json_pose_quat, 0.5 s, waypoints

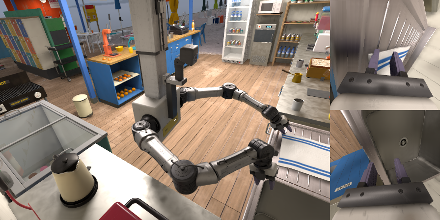R 662 -189 1006, 29 -6 -96, 94 -18 30, 45. L 755 367 926, 71 15 -69, 69 5 72, 29. Base. Camera 574 -806 1712, -46 71 -53, 86 51 -7
{"right": {"position": [0.662, -0.189, 1.006], "rotation": [0.116, 0.763, 0.629, 0.095], "gripper": 0.045}, "left": {"position": [0.755, 0.367, 0.926], "rotation": [0.232, 0.613, 0.685, 0.317], "gripper": 0.029}, "base": [0.000, 0.000, 0.000]}

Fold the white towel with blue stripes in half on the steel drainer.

{"right": {"position": [0.661, -0.189, 1.005]}, "left": {"position": [0.750, 0.317, 0.922], "rotation": [0.228, 0.634, 0.670, 0.311], "gripper": 0.030}}
